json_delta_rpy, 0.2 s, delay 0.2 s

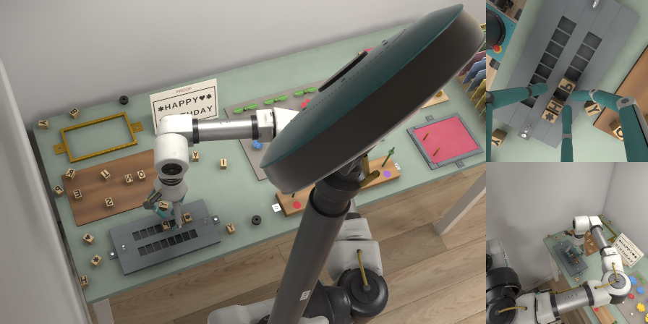R 460 88 51, -5 1 -100, 100 9 -4, 30, tips 0 -38 199, 12 6 199, -11 7 199. Base. Camera -229 280 1572, 45 -24 -86, -29 -95 11

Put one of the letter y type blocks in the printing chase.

{"arm": {"position": {"x": -11.9, "y": -40.1, "z": 0.6}, "rotation": {"roll": 0.1, "pitch": -0.7, "yaw": 0.9}, "grip": 0.18}}
